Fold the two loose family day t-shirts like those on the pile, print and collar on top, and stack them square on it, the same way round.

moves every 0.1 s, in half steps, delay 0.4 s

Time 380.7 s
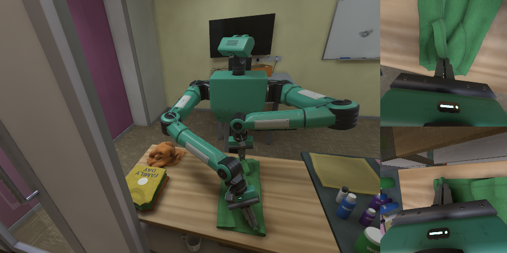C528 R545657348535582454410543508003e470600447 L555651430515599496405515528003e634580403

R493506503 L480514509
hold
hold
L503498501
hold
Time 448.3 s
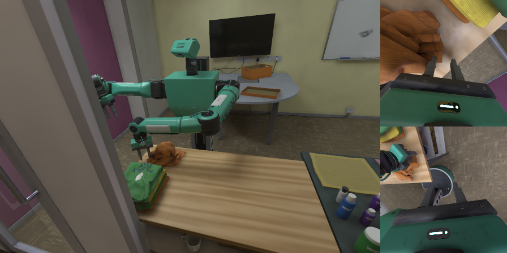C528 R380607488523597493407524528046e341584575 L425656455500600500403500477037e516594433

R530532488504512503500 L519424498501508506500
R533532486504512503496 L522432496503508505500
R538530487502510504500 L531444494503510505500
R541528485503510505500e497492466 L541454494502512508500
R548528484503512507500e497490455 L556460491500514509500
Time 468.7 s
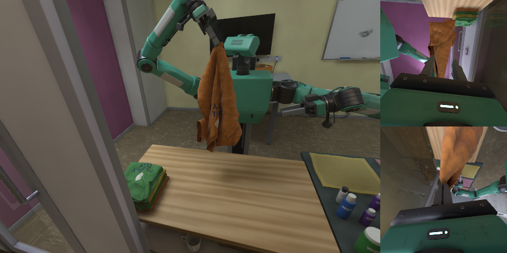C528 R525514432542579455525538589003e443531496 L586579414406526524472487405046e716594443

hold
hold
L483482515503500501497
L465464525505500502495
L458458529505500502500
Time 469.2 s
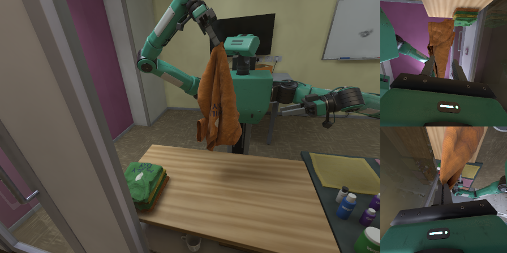C528 R525514432542579455525538589003e443531496 L586579414406526524472487405046e716594443

L460460528507500501497
L461460530508502503500
L461458530506500504500
L461458530506500504500
L461460530505500502495
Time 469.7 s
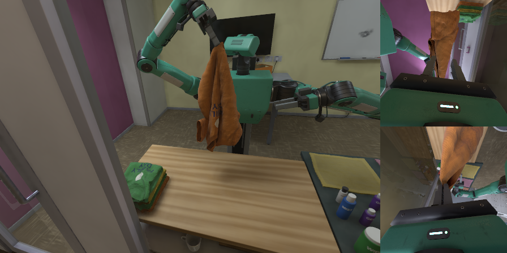C528 R525514432542579455525538589003e443531496 L579571419406524525472491404038e711592437

L460460528507500501500
L460460528508500503500e469472472
L463460529506500504500
L466462527505500502500
L477476517
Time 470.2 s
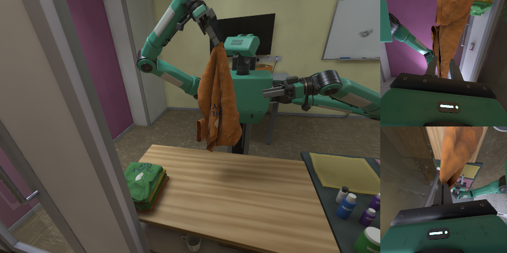C528 R525514432542579455525538589003e443531496 L568560426406520527472496404033e703588428

L493490508501500502497
hold
hold
hold
hold
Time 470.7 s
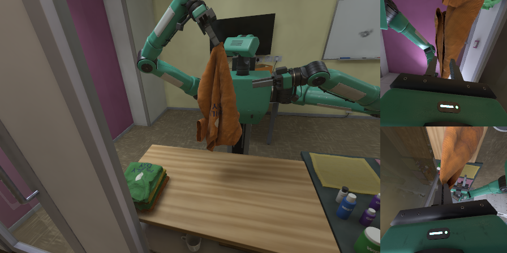C528 R525514432542578455525538589003e444531496 L560553431405517527472500404030e697582423

hold
hold
L500500500
hold
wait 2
L473494513500500500497
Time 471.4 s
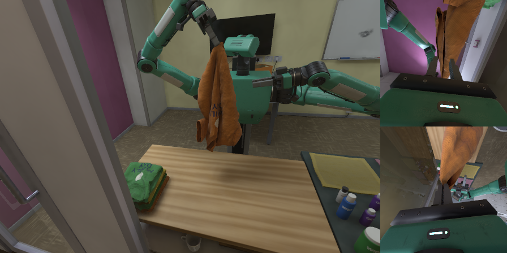C528 R525514432542579455525538589003e444531496 L561553431405517527472500404030e697582423

L447490523
L438490527500500500495
L443492525500500500493
L454494520
L462496518
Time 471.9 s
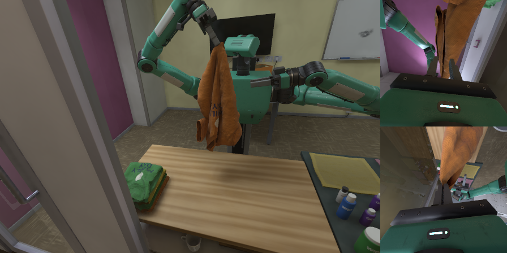C528 R525514432542579455525538589003e444531496 L553552433405517528472500404024e692579420

L469496515500500500500
L472498511
L474498510
L476500509
L478500510
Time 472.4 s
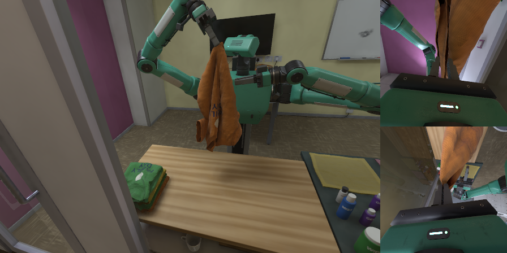C528 R525514432542579455525538589003e444531496 L542551438406517528472500404020e682572415

L480502509
L484502508
L488502508
L492504506
L495504504
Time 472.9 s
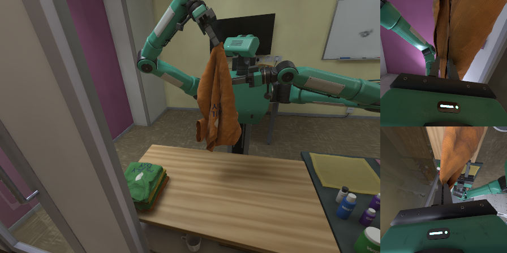C528 R525514432542578455525538589003e444531496 L536552439406517528472500404020e676568413

L497502504
hold
hold
hold
hold
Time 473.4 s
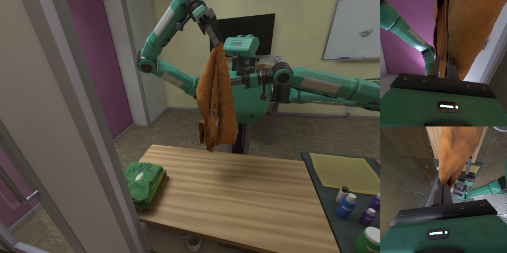C528 R525514432542578455525538589002e443531496 L533553440406517528472500404020e674567412

hold
hold
hold
hold
hold
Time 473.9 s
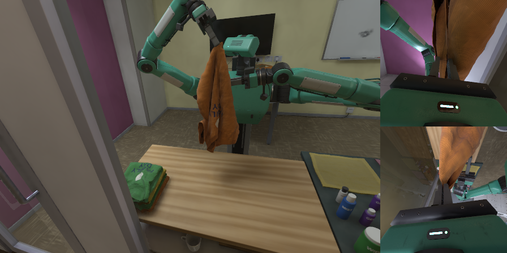C528 R525514432542578455525538589002e443531496 L533553440406517528472500404020e674567412

hold
hold
hold
hold
hold
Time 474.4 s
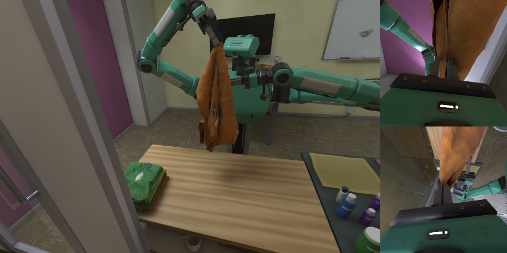C528 R525514432542578455525538589002e443531496 L533553440406517528472500404020e674567412

hold
hold
hold
hold
L500496500
L499494498
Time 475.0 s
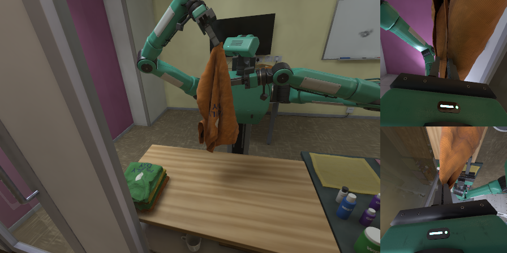C528 R525514432542578455525538589002e443531496 L533553440406517528472500404020e674567412

hold
L498496501
L496496502
L495498503
L491498504e492492497
L489498505
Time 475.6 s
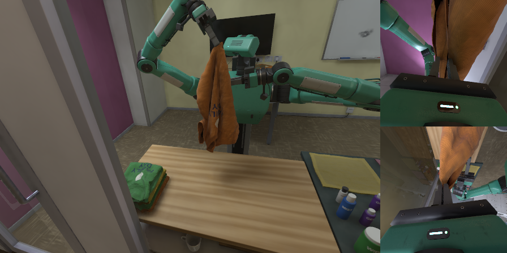C528 R525514432542578455525538589003e443531496 L533552440406517528472500404020e674567412

L487498506
L487500506
hold
hold
L502498504
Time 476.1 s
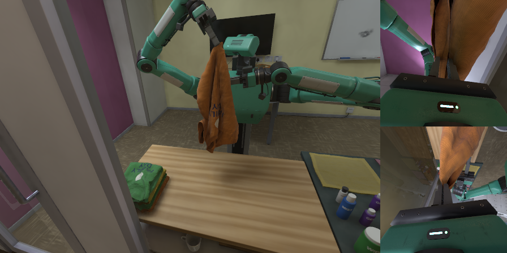C528 R525514432542578455525538589002e443531496 L530552440406517528472500404020e671565411

hold
hold
hold
hold
hold
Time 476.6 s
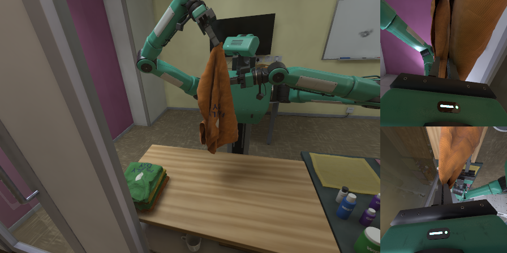C528 R525514432542578455525538589002e443531496 L529552440406517528472500404020e670564411

hold
hold
hold
hold
hold
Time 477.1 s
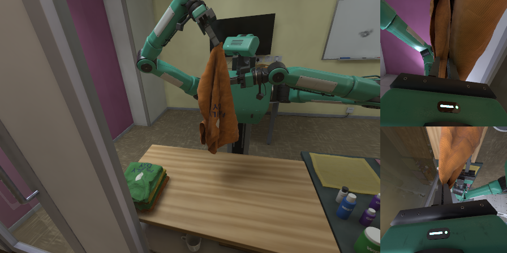C528 R525514432542578455525538589002e443531496 L529552440406517528472500404020e670564411

hold
L499498503500500500494
L496498502500500500490
L496500502
L497500504500500500497
hold
L502498504500500500505
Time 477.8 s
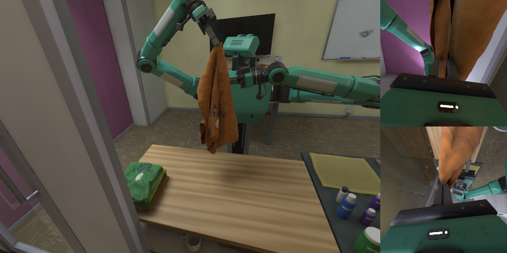C528 R525514432542578455525538589002e443531496 L529552440406517528472500404009e670564411

L501498502500500500495
hold
hold
hold
hold
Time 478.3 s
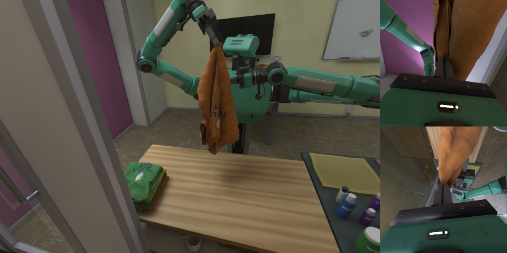C528 R525514432542578455525538589002e443531496 L528552440406517528472500404003e670564411

hold
hold
hold
hold
hold
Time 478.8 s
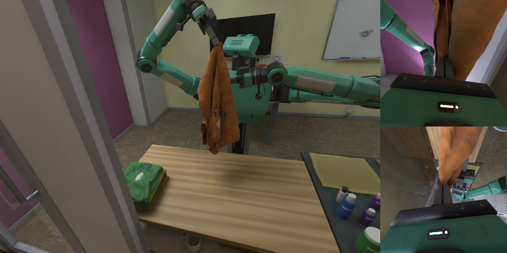C528 R525514432542578455525538589002e443531496 L528552440406517528472500404002e669564411

hold
hold
R498502505499500498500 L521492497496500495500
R496506506 L540484490490500489500
R494508507499500498500 L547478487490500487500
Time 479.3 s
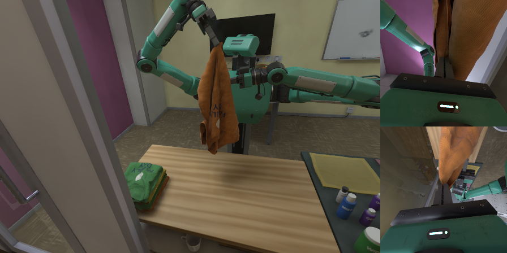C528 R525514432542578455525538589002e443531496 L528552440406517528472500404002e669564411

R495508509499500498500 L545476488490498487500
R494510507500500496500 L541474487490498487500
R494512507 L537474489489500485500
R494514507501498497500 L535474490491498485500
R494516507500498496500 L534470488493496486500
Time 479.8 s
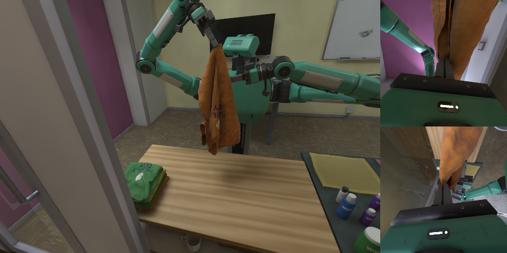C528 R524516433543578454526538589003e441533497 L536549438407526526472497404002e676563414

R496518506500498496500 L532468489493496486500
R497518508502498495500 L531466490492496484500e508466516
R497520508502500495500 L529464491492494484500
R495522509500500496500 L529464491493494486500
R494524507500498496500 L526462490493496486500
